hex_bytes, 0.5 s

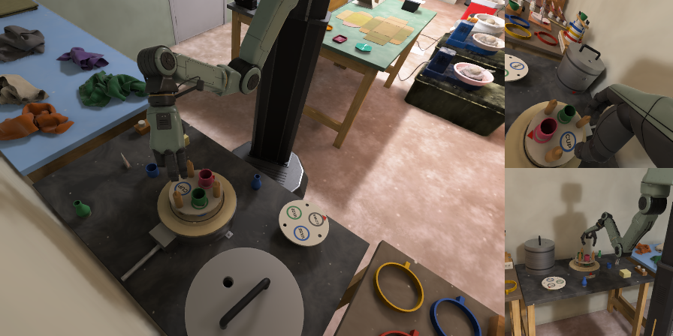R -161 569 466, 0 100 0, 17 0 -98, 61, tips 19 16 149, 31 96 150, 8 97 150, -13 49 80. Base. Camera 816, 6 78 63, 100 -8 0

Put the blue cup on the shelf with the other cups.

4CB3FBA728007FBBB3776800800800800800800800800800800800800800800800
